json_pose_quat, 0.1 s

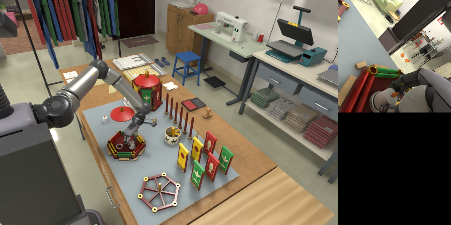R 74 -447 56, -4 5 -100, -18 98 5, 19, tips 13 24 105, 20 57 105, 5 54 105, -8 36 47. Base. Camera -695 -153 931, 64 -44 -63, -53 -85 5
{"arm": {"position": [0.074, -0.447, 0.056], "rotation": [0.020, 0.091, -0.995, -0.024], "gripper": 0.019, "thumb": [0.013, 0.024, 0.105], "index": [0.020, 0.057, 0.105], "middle": [0.005, 0.054, 0.105], "ring": [-0.008, 0.036, 0.047]}, "base": [0.000, 0.000, 0.000]}

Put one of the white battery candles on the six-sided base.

{"arm": {"position": [0.073, -0.446, 0.049], "rotation": [0.019, 0.091, -0.995, -0.024], "gripper": 0.004, "thumb": [0.015, 0.042, 0.099], "index": [0.018, 0.046, 0.102], "middle": [0.005, 0.047, 0.102], "ring": [-0.008, 0.035, 0.047]}}
